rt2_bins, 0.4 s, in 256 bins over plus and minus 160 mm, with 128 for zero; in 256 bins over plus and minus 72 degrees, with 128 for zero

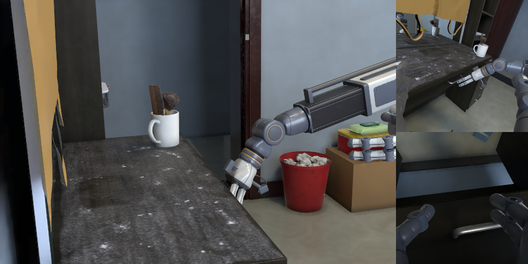R 751 -50 22, 62 15 -77, -7 99 14, 72, tips 0 -45 146, 12 44 147, -12 46 147. L 558 319 305, 60 -79 -7, -78 -61 18, 126, tips 0 75 145, 12 -74 147, -12 -74 147. Camera 1069 1127 552, -22 -94 -25, -97 24 -3

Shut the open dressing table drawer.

0 99 128 137 128 128 128 56 128 123 128 128 133 128 128 134 128 128 128 128 128 128 128 0 128 128 128 128 128 128 128 128 128
